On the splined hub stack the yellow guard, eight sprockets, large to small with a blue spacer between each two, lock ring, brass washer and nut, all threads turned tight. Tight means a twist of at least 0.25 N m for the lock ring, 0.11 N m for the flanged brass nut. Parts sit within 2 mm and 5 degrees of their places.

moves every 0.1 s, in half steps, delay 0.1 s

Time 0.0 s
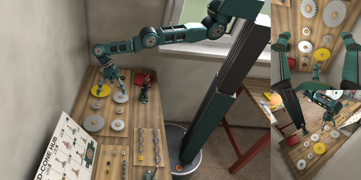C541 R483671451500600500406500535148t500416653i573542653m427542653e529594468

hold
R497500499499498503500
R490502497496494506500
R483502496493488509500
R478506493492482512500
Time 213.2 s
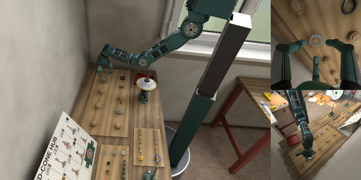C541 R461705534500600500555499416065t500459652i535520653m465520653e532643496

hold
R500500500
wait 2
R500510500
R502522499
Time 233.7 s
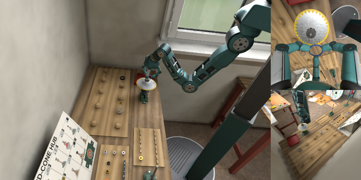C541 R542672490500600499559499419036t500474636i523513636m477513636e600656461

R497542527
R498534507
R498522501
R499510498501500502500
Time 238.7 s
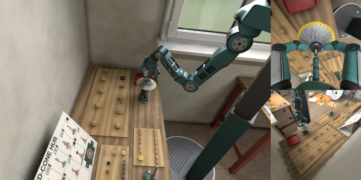C541 R542679495499600497555498417047t500468636i527516636m473516636e604657461

Rt500488511i512507511m488507511
Rt500468517i528516517m472516517
Rt500458514i537522514m463521514
Rt500461505i533519505m467519505
Ri521512499m479512499
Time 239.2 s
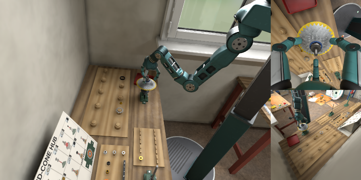C541 R542679495499600497555498417105t500439653i552530653m448530653e604657461

hold
hold
hold
hold
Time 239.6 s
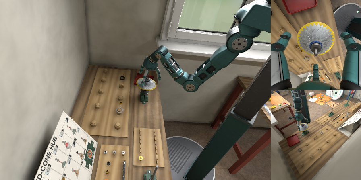C541 R542679495499600497555498417148t500416652i573542652m427542652e604657461

hold
R500484500504500499500t500508500i495497500m505497500
R497466499506500498500t500513500i490494500m510494500
R491444493506498498500t500512500i489494500m510494500
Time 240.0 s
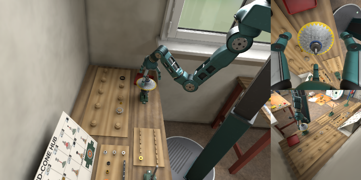C541 R542676495499600499555499417139t500423653i568539653m432539653e602656462

R481436484502494499500t500508500i490494500m510494500
R455448462500486500500t500505500i490494500m510494500
R429472439499478498500t500504500i490494500m510494500
R415502425499476498500t500505500i490494500m510494500
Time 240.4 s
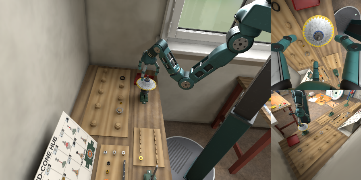C541 R533666488500600500562500422113t500433653i555532652m445532653e592652461

R415526425500478500500t500507500i490494500m510494500
R427552432500480500500t500508500i490494500m510494500
R437570436499482503500t500509500i490494500m510494500
R443582441499484503500t500509500i490494500m510494500
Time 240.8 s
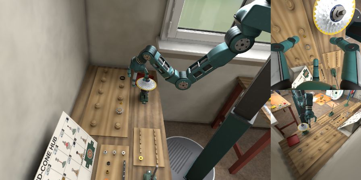C541 R518675474501600500573499432089t500441653i543525652m456525653e587649455

R444586442499486503500t500509500i490494500m510494500
R443586441499486503500t500508500i496497500m505497500
R445584440499486503500t500510500i496497500m505497500
R451576446501488502500t500512500i497498500
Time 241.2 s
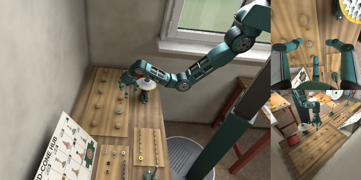C541 R506693461501600500580499440070t500452653i535520653m465520653e584648450

R459566454501490502500t500501500
R469552465499492503500t500504499i491495498m509495498
R477538474499494503500t500504500i499499500m501499500
R485522484t500506499i496498499m504498499
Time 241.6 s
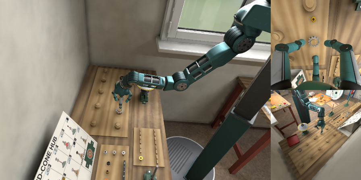C541 R499704453501600500584499445055t500459652i529517652m471517652e579644447

R493512492t500510498i492495497m508495497
R497504497t500501500i503502500m498501500
R500502500i505503501
Ri507504502m493504502
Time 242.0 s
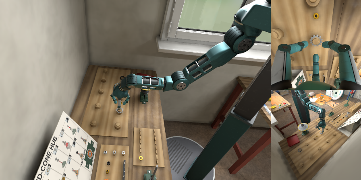C541 R498705452500600500584500445052t500464652i529517651m471517651e578643446

hold
hold
R501510502
R501522502
R501536502
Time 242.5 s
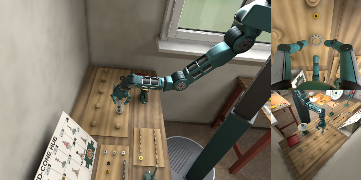C541 R498707452501600500584500445058t500463652i532518652m468518652e578643446

R501544502
R503540501
R502530499499500503500
R500518500
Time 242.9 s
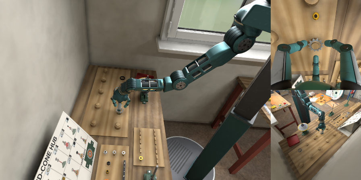C541 R498715452501600500584499445058t500463652i532518652m468518652e577642447

hold
R498502501
hold
R500500500
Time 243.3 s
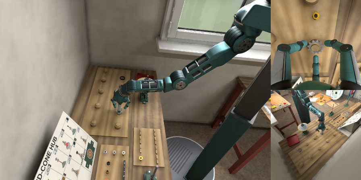C541 R498716453500600500584500445058t500463652i532518652m468518652e577642447

hold
hold
hold
Rt500505500i496497500m505497500
Rt500511500i491495500m509495500
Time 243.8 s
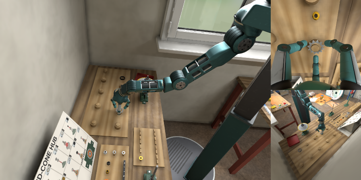C541 R498716453499600500584500445058t500463652i532518652m468518652e577642447

Rt500511500i490494500m510494500
Rt500511500i490494500m510494500
Rt500512500i501500500m511494500
Rt500503500i498499499m502499499
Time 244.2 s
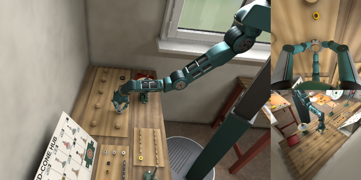C541 R498716452499600500584500445037t500475653i524514653m476514653e577642447

Rt500504497i492495496m508495495
Rt500509494i484491493m515492491
Rt500513493i480489491m519489490
hold
